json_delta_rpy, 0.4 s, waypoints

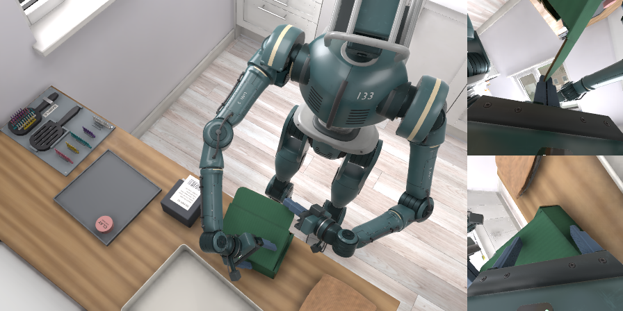R 524 -26 102, -35 57 -74, 63 -44 -64, 96. L 368 -15 211, -28 -93 -23, 73 -36 58, 0. Base. Camera 919 97 1380, -45 -25 -86, -48 88 0

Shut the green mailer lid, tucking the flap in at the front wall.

{"right": {"position": {"x": -0.1, "y": 0.1, "z": -1.1}, "rotation": {"roll": -0.2, "pitch": -0.3, "yaw": 0.0}}, "left": {"position": {"x": -8.8, "y": -1.1, "z": -23.0}, "rotation": {"roll": 2.8, "pitch": -12.2, "yaw": -2.5}, "grip": 0.05}, "base": {"forward": 0.0, "left": 0.1, "turn_left": 0.0}}
